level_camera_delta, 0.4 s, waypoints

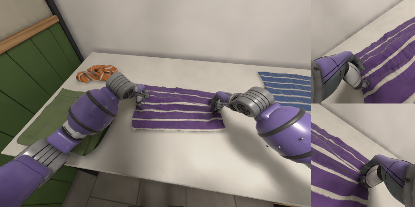R 275 465 330, -5 100 3, 15 -2 99, 0, tips 15 49 120, 24 57 125, 5 58 124, -13 53 122. L -70 464 373, 5 100 -3, -15 -2 -99, 31, tips 15 -25 125, 21 -69 125, 4 -72 124, -13 -70 121. Base. Head 0 52. Camera 1279, 0 79 62, 100 0 0

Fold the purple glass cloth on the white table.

R500502500500500500500t506528483i495478490m500488495r500500500 L500504499511500498501t500501500i500500500m500501501r500500500 B500499500 E500501
